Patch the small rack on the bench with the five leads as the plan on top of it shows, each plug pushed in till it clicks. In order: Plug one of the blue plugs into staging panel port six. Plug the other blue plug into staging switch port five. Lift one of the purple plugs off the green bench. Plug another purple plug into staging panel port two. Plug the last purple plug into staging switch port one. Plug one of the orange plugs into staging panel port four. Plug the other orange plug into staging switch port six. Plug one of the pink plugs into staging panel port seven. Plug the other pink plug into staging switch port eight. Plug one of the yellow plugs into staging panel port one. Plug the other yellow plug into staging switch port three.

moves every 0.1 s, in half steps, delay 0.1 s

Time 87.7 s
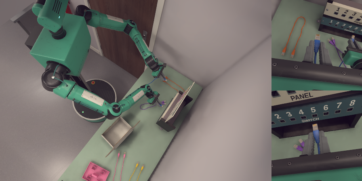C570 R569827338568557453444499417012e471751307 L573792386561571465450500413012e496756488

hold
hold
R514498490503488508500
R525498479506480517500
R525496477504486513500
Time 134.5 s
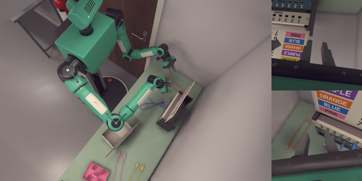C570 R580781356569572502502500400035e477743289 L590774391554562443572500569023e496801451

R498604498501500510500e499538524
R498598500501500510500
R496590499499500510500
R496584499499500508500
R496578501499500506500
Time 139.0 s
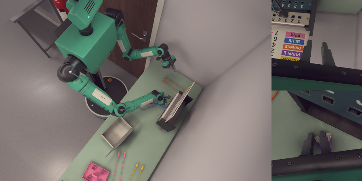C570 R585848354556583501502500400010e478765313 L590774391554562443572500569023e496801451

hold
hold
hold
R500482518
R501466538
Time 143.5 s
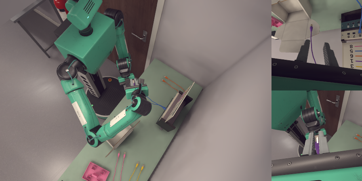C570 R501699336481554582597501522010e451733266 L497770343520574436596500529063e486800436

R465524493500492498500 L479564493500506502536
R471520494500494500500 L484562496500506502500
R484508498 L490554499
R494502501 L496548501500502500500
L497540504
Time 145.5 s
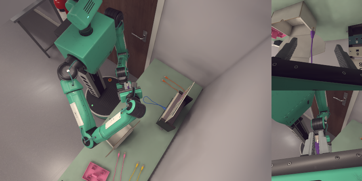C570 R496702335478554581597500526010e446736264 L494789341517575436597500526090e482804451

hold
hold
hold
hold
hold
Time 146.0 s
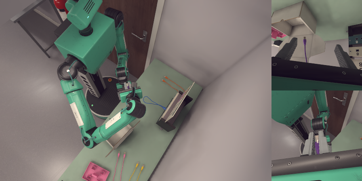C570 R496702335478554581597500526010e446736264 L494789341517575436597500526090e482804451

hold
hold
hold
hold
hold
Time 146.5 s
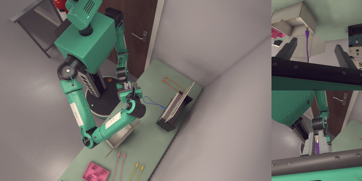C570 R496702335478554581597500526010e446736264 L494789341517575436597500526090e482804451

hold
hold
hold
hold
hold
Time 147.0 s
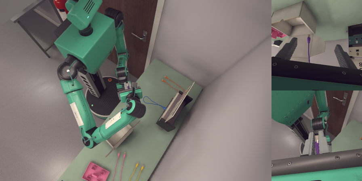C570 R496702335478554581597500526010e446736264 L494789341517575436597500526090e482804451

hold
hold
hold
hold
hold
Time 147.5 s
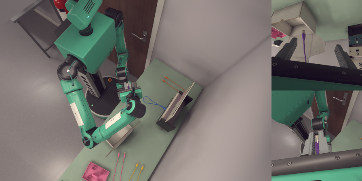C570 R496702335478554581597500526010e446736264 L494789341517575436597500526090e482804451

hold
hold
hold
hold
hold
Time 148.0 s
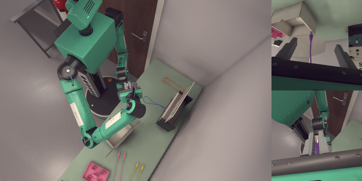C570 R496702335478554581597500526010e446736264 L494789341517575436597500526090e482804451

hold
hold
hold
hold
hold
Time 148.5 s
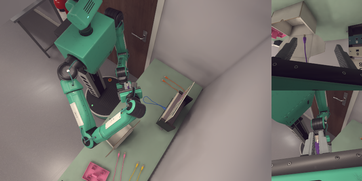C570 R496702335478554581597500526010e446736264 L494789341517575436597500526090e482804451

hold
hold
hold
hold
hold
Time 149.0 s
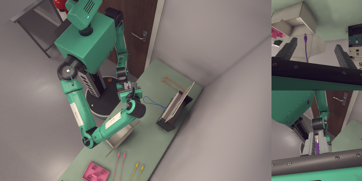C570 R496702335478554581597500526010e446736264 L494789341517575436597500526090e482804451

hold
hold
hold
hold
hold
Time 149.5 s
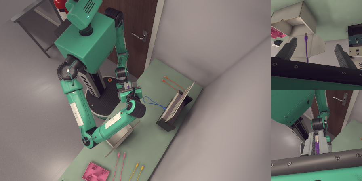C570 R496702335478554581597500526010e446736264 L494789341517575436597500526090e482804451

hold
hold
hold
hold
hold
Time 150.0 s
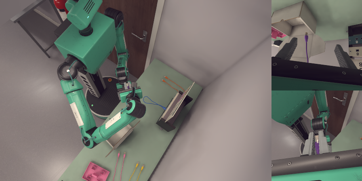C570 R496702335478554581597500526010e446736264 L494789341517575436597500526090e482804451

hold
hold
hold
hold
hold
L500510488498506502460
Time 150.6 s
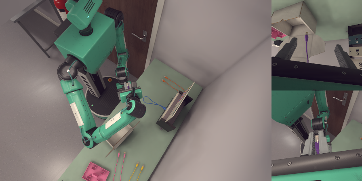C570 R496702335478554581597500526010e446736264 L494789341517575436597500526090e482804451

L502520472495514505460
L503522466491518509460
L503522466491520509500
L500520470491520509500
L500518472491520509500
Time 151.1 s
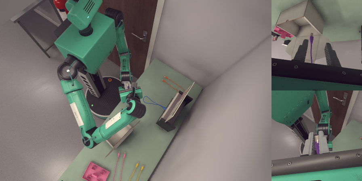C570 R496702335478554581597500526010e446736264 L495796331499570429599509508040e487803451

L500518474491518507500
L500516474491516507500
L500516472491516507500
L500516470493514505500
L500516470495508503500
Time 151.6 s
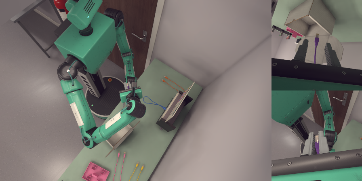C570 R496702335478554581597500526010e446736264 L495800323485565425599515493040e493801450

L500514472
L500512474
L499508476
L499506478
L499506482
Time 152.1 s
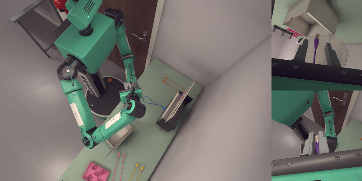C570 R496702335478554581597500526010e446736264 L495804315484564425598516492040e493801444

L497502490
hold
hold
hold
L499502494
L497506481502500500500
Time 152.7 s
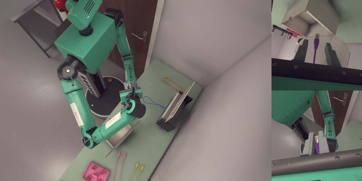C570 R496702335478554581597500526010e446736264 L495805313484564425598516492040e493800442

L497506477
L497504481502500500500
L498504486502500500500
L498504488502500500500
hold
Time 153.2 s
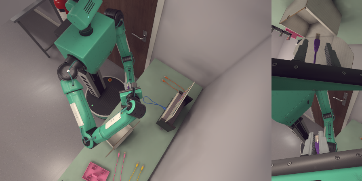C570 R496702335478554581597500526010e446736264 L494807307483566427598516492040e493799436

hold
L500498502500500500460
hold
hold
hold
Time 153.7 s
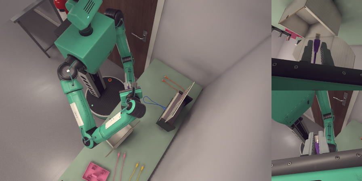C570 R496702335478554581597500526010e446736264 L494807307483566427598516492013e493799436

hold
hold
R485516506 L501486522
R471538506 L504474543501502496500
R460554509 L504464555502512484500
R452564510 L506460559504524468500
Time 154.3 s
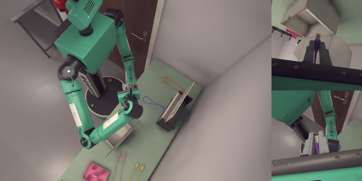C570 R491710336479554581597500525010e439742264 L495802314484567428599511489013e496799441

R444578508 L508456556507536452500
R440590508 L509454550508544441500
R442598510500500500500 L508452544509548435500e589458496
R446602513 L509452538509550433500
R452604513 L510450532509548433500
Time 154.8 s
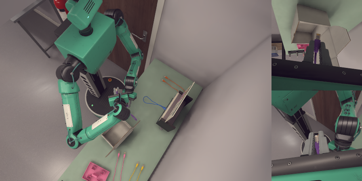C570 R475735338479553582597500525010e413754265 L498790326497577436578462450013e519790442

R458606514 L510450528509548435500
R466608515 L509450523509548435500
R472608514 L507450519509548435500
R480604515 L508448515509548437500
R488600516 L506446513509548437500
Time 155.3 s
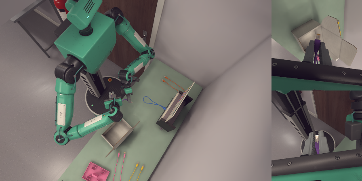C570 R466768342478553582597500526010e393762271 L500774332520576438506436423013e540771435

R494592515 L507446511507546436500
R498586514 L505444509507546436500
R500578514 L503444506509544439500
R500572512 L503444505508542443500
R502566512 L502446502507540447500
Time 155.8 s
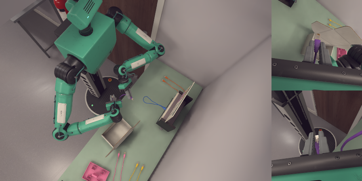C570 R466789345478553582597500526010e388768277 L502761333534565432445454430013e554747427

R502560512 L502448502507538450500
R503554510 L500448502506534454500
R503546508 L500450502506530458500
R501538508 L498450502505528462500
R501530506498502498526 L498450502505526466500
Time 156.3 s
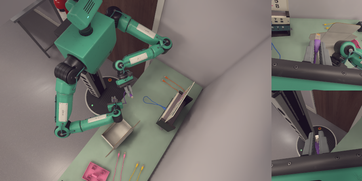C570 R466804347478553582597500526010e388773281 L502747333536553424413489451013e560725423

R501516506 L500452502503516478500
L499452504499508490500e506468503
L499456504
L500464502
L500478502
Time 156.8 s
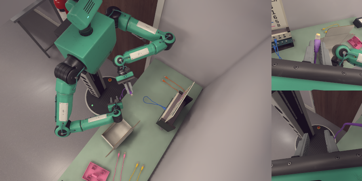C570 R467806348479554582597499525036e388774282 L502735333536550421409499459013e562715423

hold
hold
hold
hold
hold
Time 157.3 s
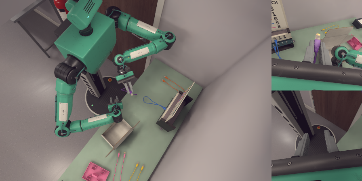C570 R467806348479554581597499525036e387774282 L502734333536550421409499459013e562714423

hold
hold
hold
hold
hold
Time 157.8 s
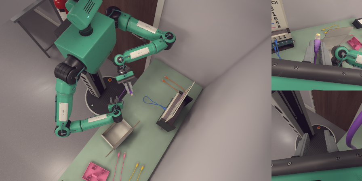C570 R467806348479554582597499525036e387774282 L502734333536550421409499459013e562714423

hold
hold
hold
hold
hold
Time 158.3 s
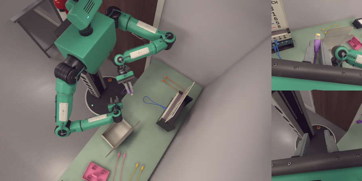C570 R467806348479554582597499525036e387774282 L502734333536550421409499459013e562714423

hold
hold
hold
hold
hold
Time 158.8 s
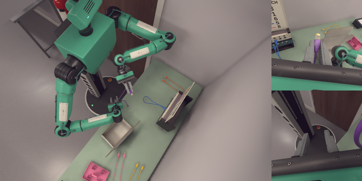C570 R467806348479554582597499525036e387774282 L502734333536550421409499459013e562714423

hold
hold
hold
hold
hold
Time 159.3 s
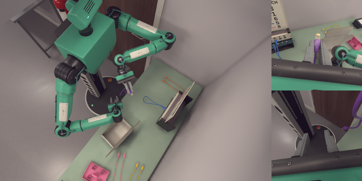C570 R467806348479554582597499525036e387774282 L502734333536550421409499459013e562714423

hold
hold
hold
hold
hold
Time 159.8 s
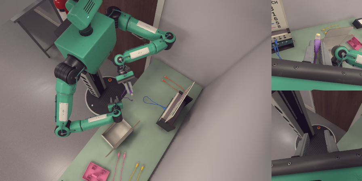C570 R467806348479554582597499525036e387774282 L502734333536550421409499459013e562714423

hold
hold
hold
hold
hold
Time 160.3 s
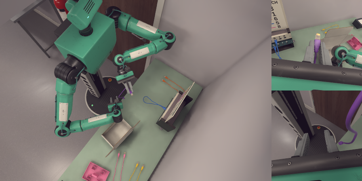C570 R467806348479554582597499525036e387774282 L502734333536550421409499459013e562714423

hold
hold
hold
hold
hold
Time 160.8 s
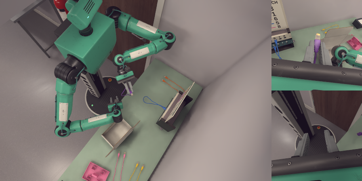C570 R467806348479554582597499525036e387774282 L502734333536550421409499459013e562714423

hold
hold
hold
hold
hold
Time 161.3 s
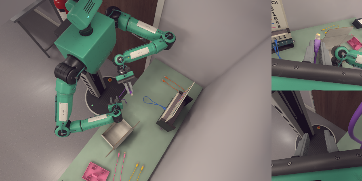C570 R467806348479554582597499525036e387774282 L502734333536550421409499459013e562714423

hold
hold
hold
hold
hold
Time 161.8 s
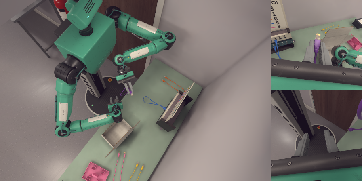C570 R467806348479554582597499525036e387774282 L502734333536550421409499459013e562714423

hold
hold
hold
hold
hold
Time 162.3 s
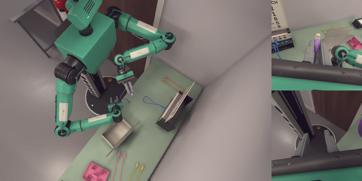C570 R467806348479554582597499525036e387774282 L502734333536550421409499459013e562714423

hold
hold
hold
hold
hold
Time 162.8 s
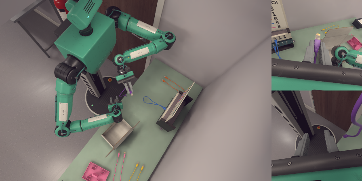C570 R467806348479554582597499525036e387774282 L502734333536550421409499459013e562714423

hold
hold
hold
hold
hold
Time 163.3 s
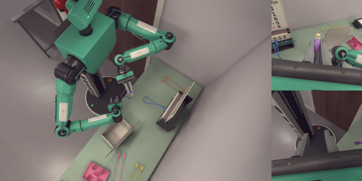C570 R467806348479554582597499525036e387774282 L502734333536550421409499459013e562714423

hold
hold
hold
hold
hold
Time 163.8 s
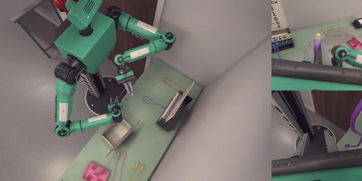C570 R467806348479554582597499525036e387774282 L502734333536550421409499459013e562714423

hold
hold
hold
hold
hold
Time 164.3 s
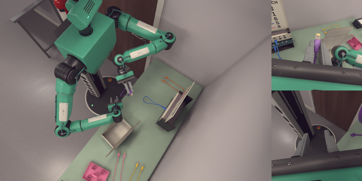C570 R467806348479554582597499525036e387774282 L502734333536550421409499459013e562714423

hold
hold
hold
hold
hold
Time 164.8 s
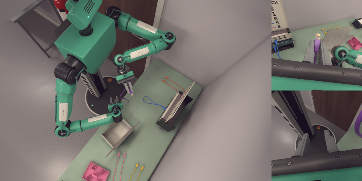C570 R467806348479554582597499525036e387774282 L502734333536550421409499459013e562714423

hold
hold
hold
hold
hold
